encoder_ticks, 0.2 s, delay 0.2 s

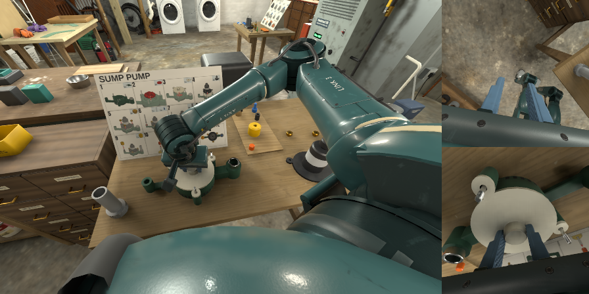R joints 95 31 -108 121 -109 84 -55, 398 -118 73, 26 -16 -95, 54 84 0, 35. L joints 126 83 -102 115 -75 110 -129, 339 391 265, 0 0 -100, 29 -96 0, 36. Torso joints 358. Base. Head -31 47. Camera 97 -41 486, 59 -35 -73, -51 -86 0
3129,2403,822,3426,808,3009,1427,35,3487,2991,892,3359,1197,3304,584,36,358,0,0,2048,1696,2580

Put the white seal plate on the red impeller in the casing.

3127,2405,822,3423,810,3005,1422,50,3487,2991,893,3358,1198,3304,584,36,358,0,0,2048,1697,2580
